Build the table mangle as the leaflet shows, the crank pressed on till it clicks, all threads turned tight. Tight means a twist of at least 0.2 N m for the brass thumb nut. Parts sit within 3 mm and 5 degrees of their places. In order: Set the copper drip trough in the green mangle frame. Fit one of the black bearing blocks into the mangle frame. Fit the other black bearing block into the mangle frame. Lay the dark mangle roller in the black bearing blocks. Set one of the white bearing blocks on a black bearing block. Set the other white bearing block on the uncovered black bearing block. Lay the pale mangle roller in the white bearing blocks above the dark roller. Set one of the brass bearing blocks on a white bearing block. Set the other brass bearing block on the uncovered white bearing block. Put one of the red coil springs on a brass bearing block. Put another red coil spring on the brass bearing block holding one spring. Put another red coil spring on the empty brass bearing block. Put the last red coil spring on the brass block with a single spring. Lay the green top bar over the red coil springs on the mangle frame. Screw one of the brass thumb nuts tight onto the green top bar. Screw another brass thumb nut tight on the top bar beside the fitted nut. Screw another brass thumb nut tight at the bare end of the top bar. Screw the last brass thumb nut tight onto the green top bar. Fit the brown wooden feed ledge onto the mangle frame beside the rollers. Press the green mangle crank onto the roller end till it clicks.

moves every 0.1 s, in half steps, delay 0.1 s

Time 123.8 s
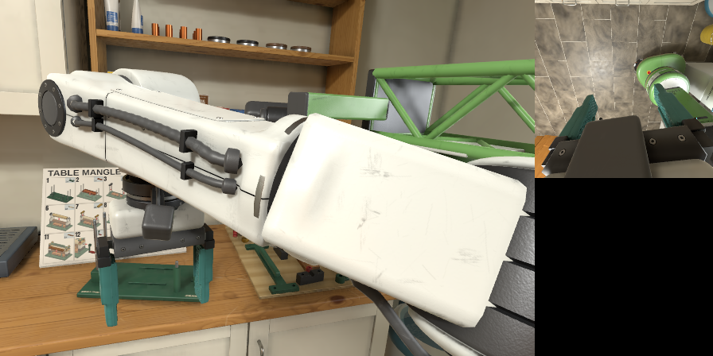C514 R473563338500600500587500549094e534517284

hold
R500496500
R500486500e500486500
R500472500e500472500
R500460500e500462500
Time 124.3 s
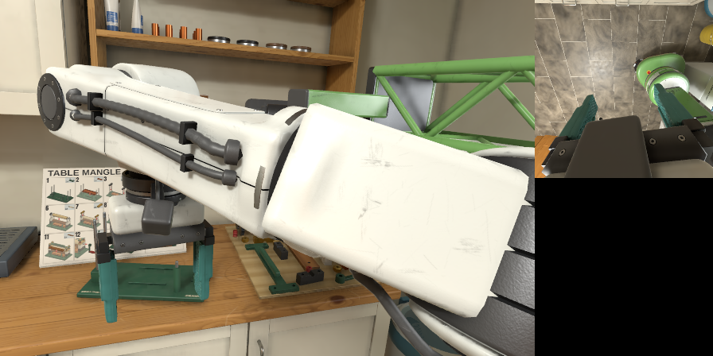C514 R473559338500600500587500549094e534514284

R500452500e500458500
R500448500e501454502
R500456500e500458500
R500458500e500458500
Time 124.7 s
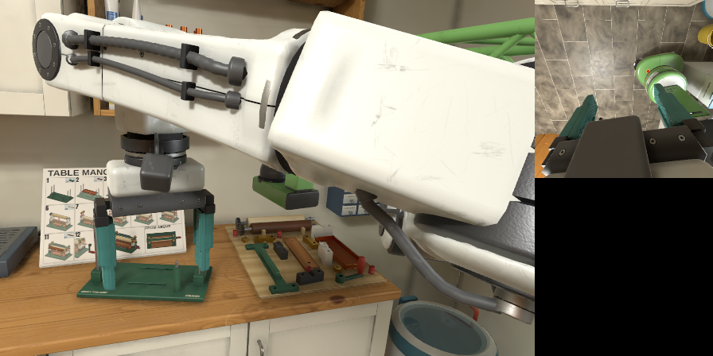C514 R473549338500600500587500549094e534505284

R502458499e500458500
R502458499e500458500
R500458500e500458500
R500458500e500458500
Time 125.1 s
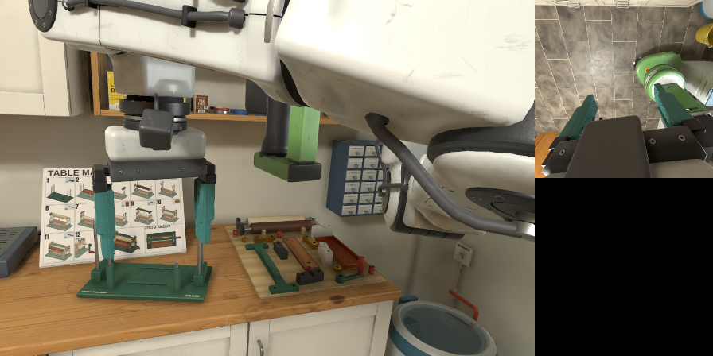C514 R473540338500600500587500549094e534496284

R500460500e500458500
R500458500e500458500
R500458500e500460500
R500460500e500460500
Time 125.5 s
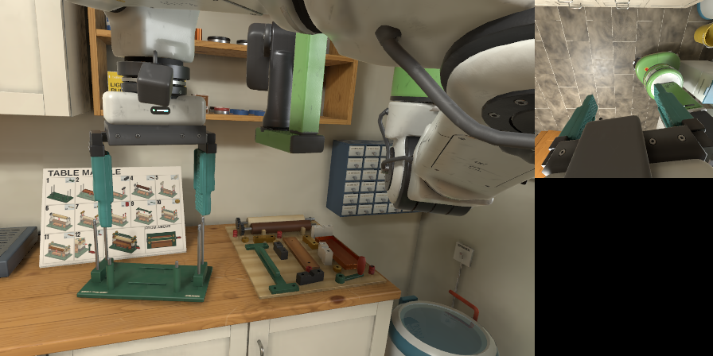C514 R473531338500600500587500549094e534487284

R500462500e500460500
R500466500e499462498
R500478500e499472498
R501490502
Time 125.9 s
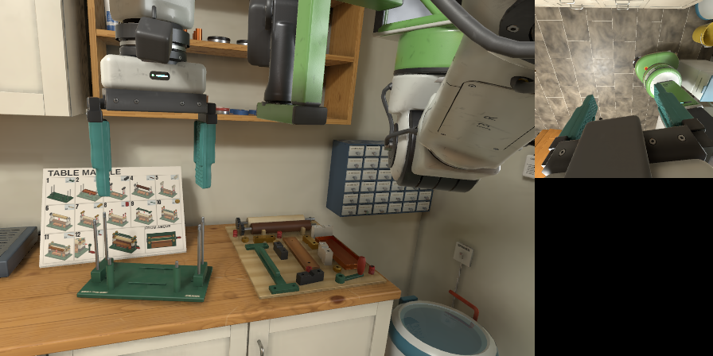C514 R473525338500600500587500549094e534479284

hold
R502498499
hold
hold
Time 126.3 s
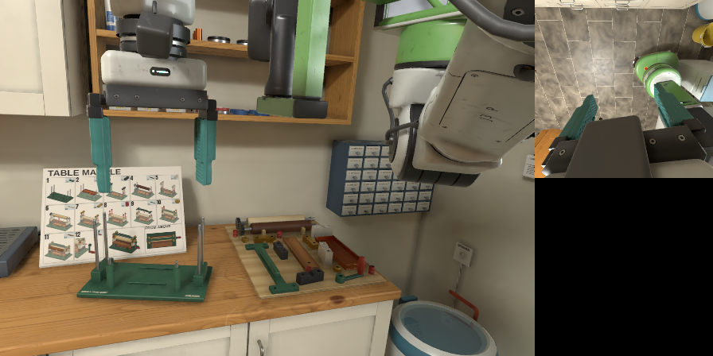C514 R473524338500600500587500549094e534479284

R500500500
R499510502
R499524504
R500550508
R499574511e489534491
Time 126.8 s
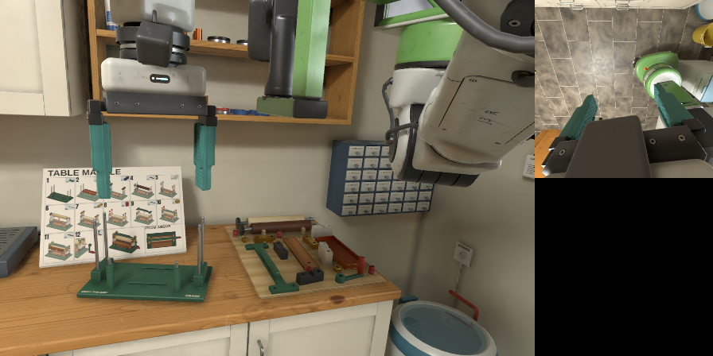C514 R473528338500600500587500549094e533482283

R498594515e483542493
R499606517e479550494
R498610521e472556498
R495610525e467558502
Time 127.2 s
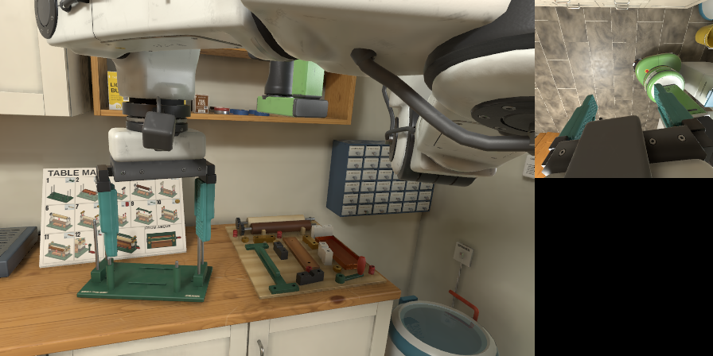C514 R472549341500600500587500549094e529493282

R495608531e464560505
R493608533e461558510
R493604540
R493602546
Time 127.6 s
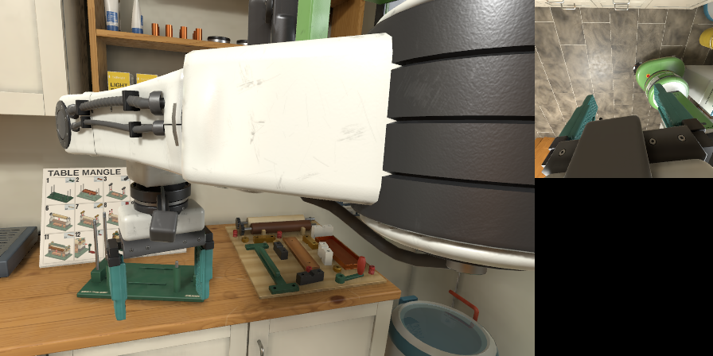C514 R471570347500600500587500549094e522502283

R493598552
R491594559
R492586569
R493576580e437554553
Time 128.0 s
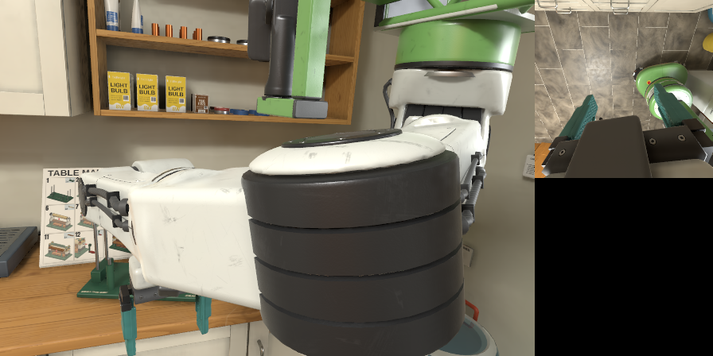C514 R469594360500600500587500549094e508520292

R496562589e433544562
R500550596e433540569
R505534605
R511520610
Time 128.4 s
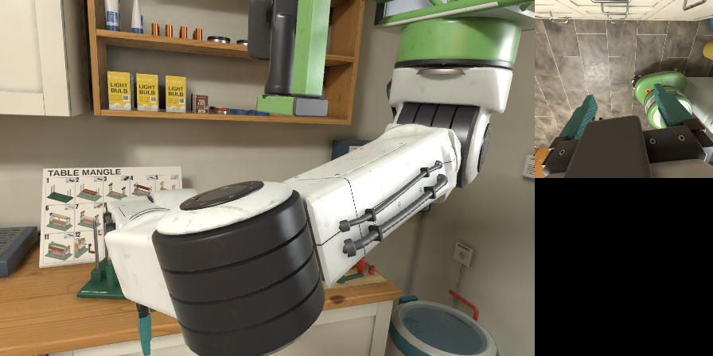C514 R469607380500600500587500549094e494529306

R515508610
R521504611
R528500611
R533500609e455514599
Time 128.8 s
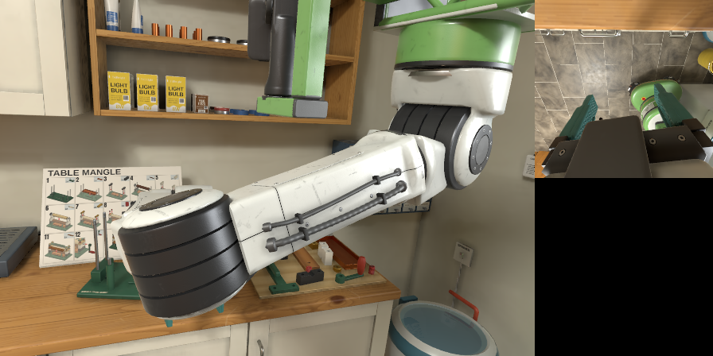C514 R472609403500600500587500549094e482535326

R541500607e461512600
R547498605e469514604
R552498601e477518601
R558498600e483516603
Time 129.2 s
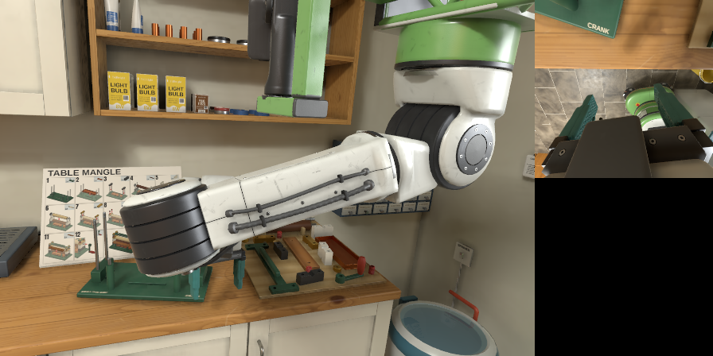C514 R481609426500600500587500549094e475538348

R565498595e490514603
R568496592e496512604
R572492587e502512602
R577486581e506506601
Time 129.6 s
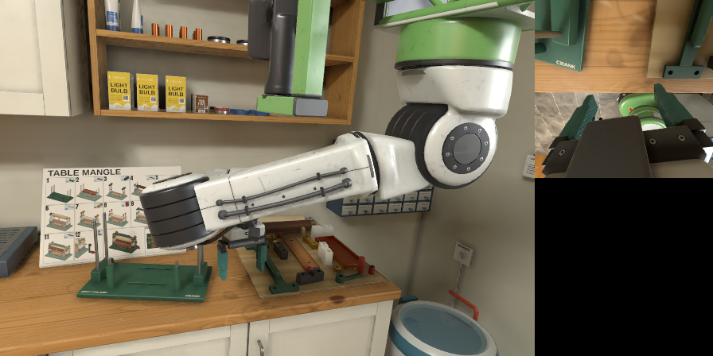C514 R495608446500600500587500549094e474540370

R582478577
R583472573
R585464566
R587458559e522486592
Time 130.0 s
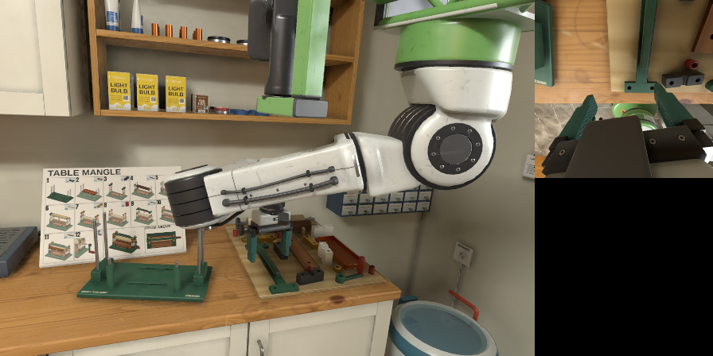C514 R513603463500600500587500549094e477541391

R588452555e526478590
R586446549e529476587
R587440545e531474582
R587436538e535472579
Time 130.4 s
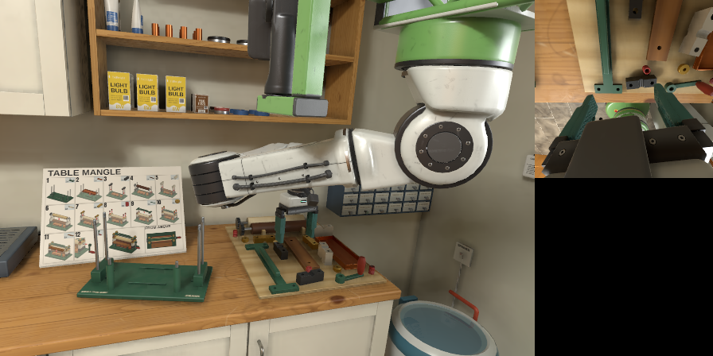C514 R529594473500600500587500549094e481537405

R588432534e538468576
R587432530e541468573
R585428526e544466570
R584426522e548454569
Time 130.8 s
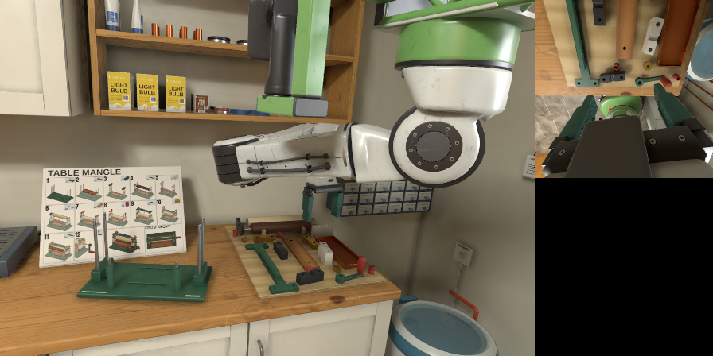C514 R550578481500600500587500549094e492528426

R583424519e547426565
R584422514e547426557
R581422511e551442551
R578426510
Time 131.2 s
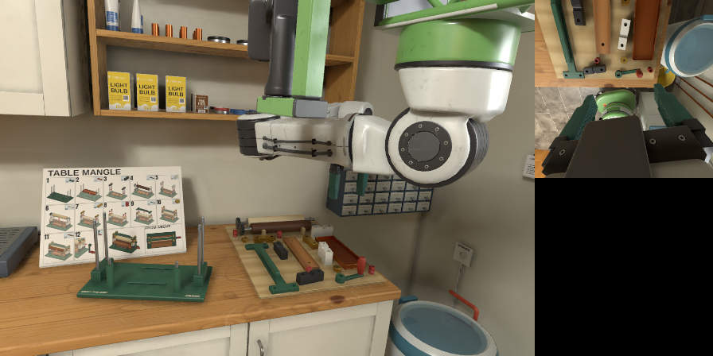C514 R568562485500600500587500549094e503514439

R567436509
R554446506e542436527
R531470505
hold
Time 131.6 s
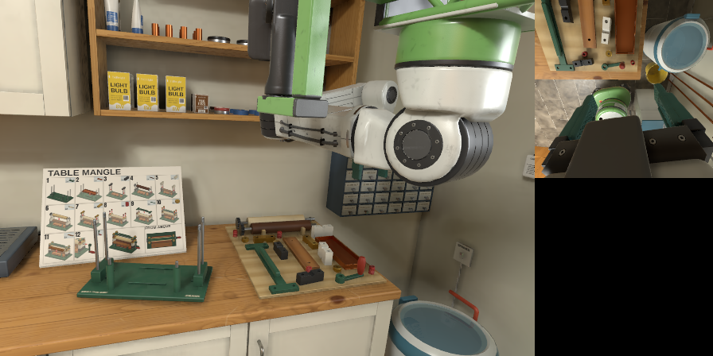C514 R581549486500600500587500549094e511504445

R500500500
hold
hold
hold
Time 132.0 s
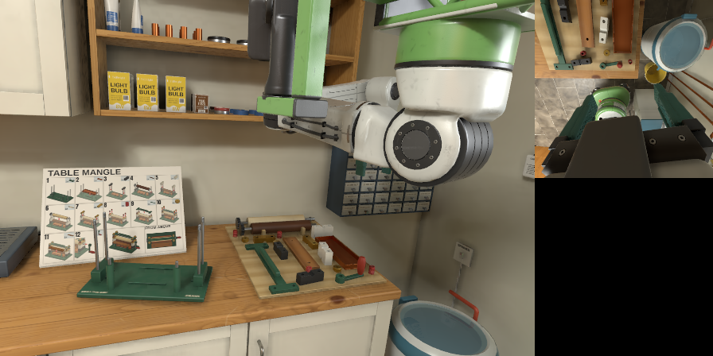C514 R581549487500600500587500549094e511504445

R504500501502502499500
R511498503504506499500
R522494504506510498500
R531492505508514500500e518504511
R540490507510516499500e524514516
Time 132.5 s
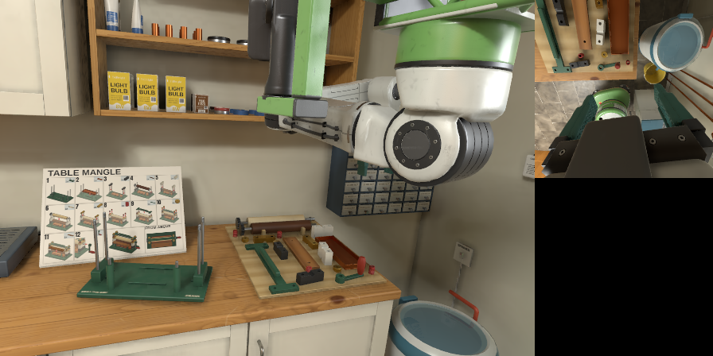C514 R584548487501600503590498544094e514504446

R549486508512520498500e529516518
R557482510516524497500e533510519
R565482507518528497500e537510520
R573476507520530496500e542514521
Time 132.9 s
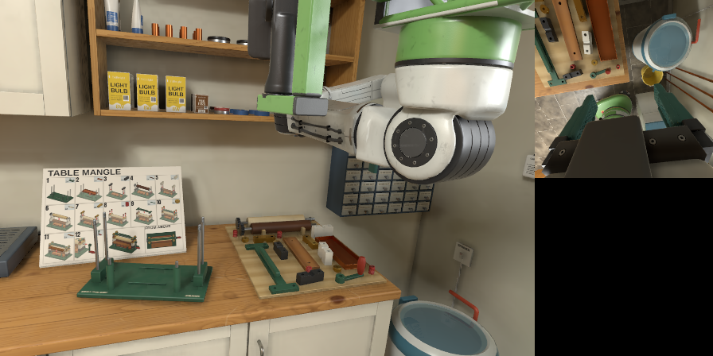C514 R595545489504599513595493529094e521507450

R583470506524532495500e549518523
R592466505525534494500
R597462502527536494500e560520524
R602458498531538491500
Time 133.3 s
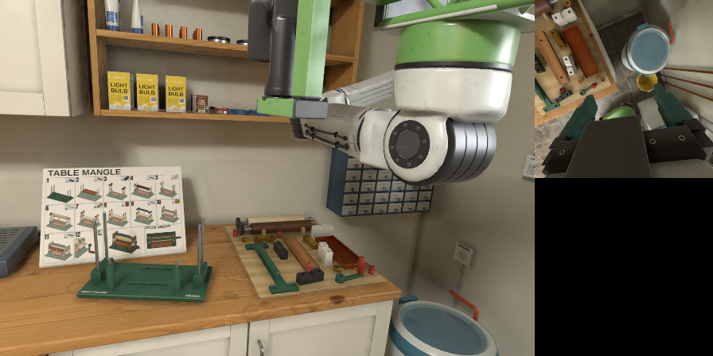C514 R613539490512595528599487503094e532510455

R607450494533538490500
R609442488534538489500
R613438480534538489500
R613430478536536489500
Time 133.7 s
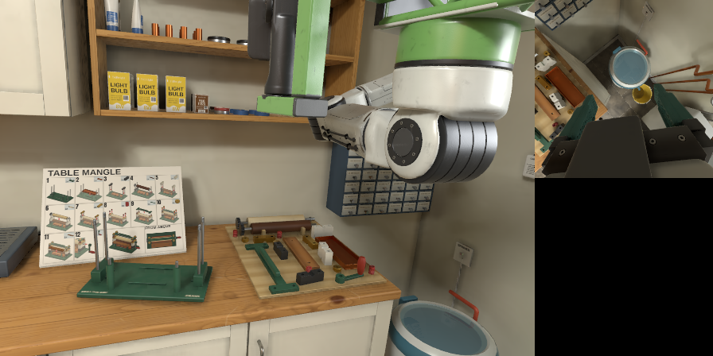C514 R636528489529585544594483471094e544507458

R611424472538534486500
R605420468539532484500
R598416464539528484500
R592416459537524484500
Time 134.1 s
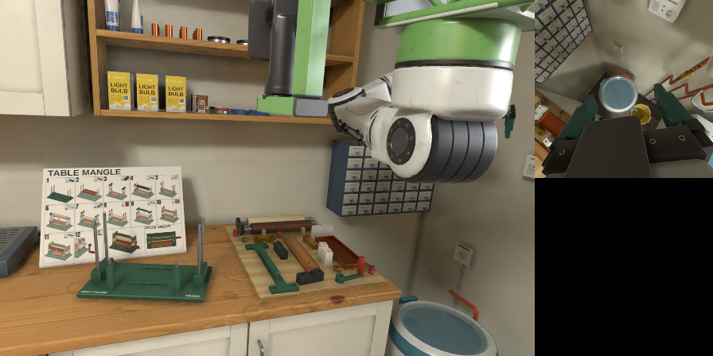C514 R659512483549567556582486445094e556501460

R584414460537522483500
R572416461535518483500
R560420463533512484500
R550426464531508484500
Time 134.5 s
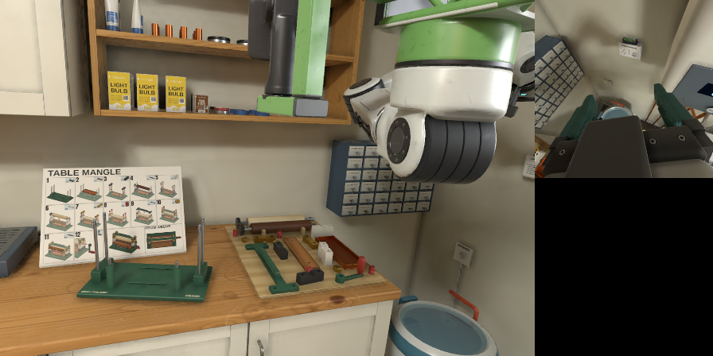C514 R676494474564545562572494431094e565495459

R537434472527504485500
R527446477523500487500
R518458484517494488500e611648500
R506466494512488490500
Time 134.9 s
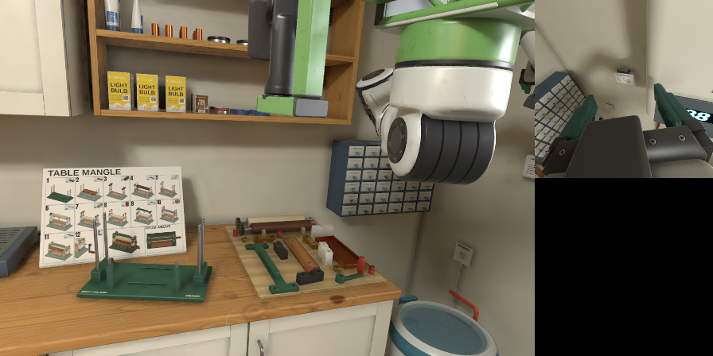C514 R684480468569526568570500429094e575499459

R491478513499478490500
R477472520491470486500
R467476523482466481500
R464494526471464480500
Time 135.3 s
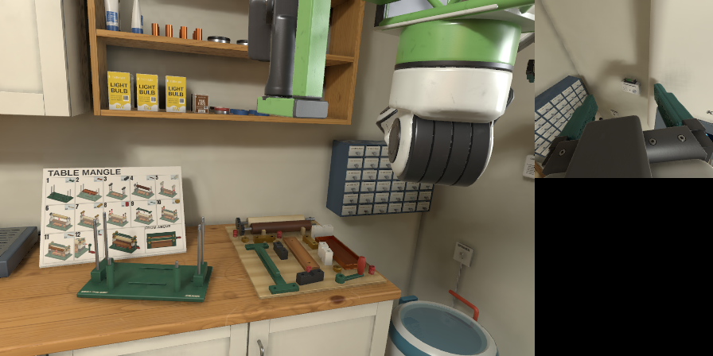C514 R681474470559522578581492441094e586507457

R461512524463466480500
R463534517459466483500
R467556510455468489500
R472574498452470494500
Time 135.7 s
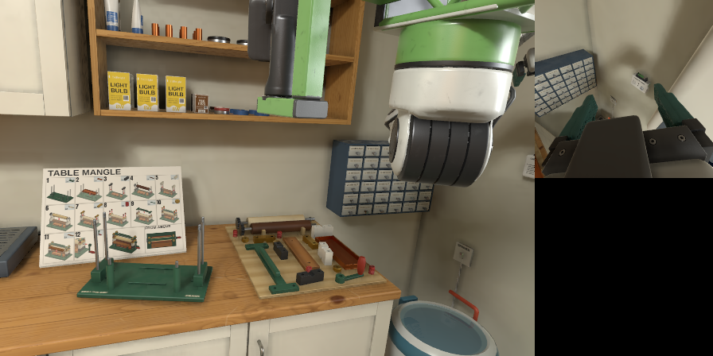C514 R674479475542537583589468469094e591509456

R474588489451470496500
R470588484451470498500
R457570490451468498500
R455550497455470495500
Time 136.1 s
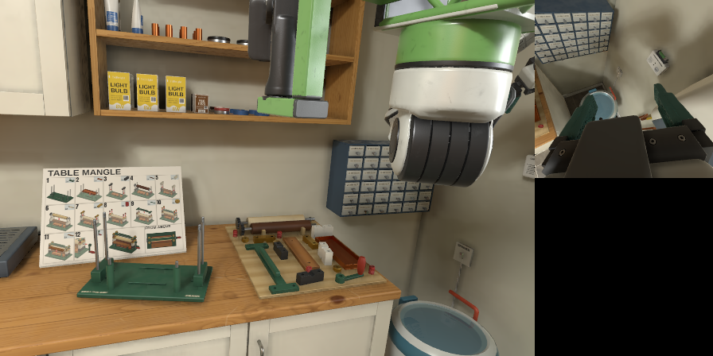C514 R667496473526564572591460502094e585501457

R453530504458470492500e462470505
R455524503462474493500e464478505
R463522497467480495500e474488504
R470526490468484499500e480496504
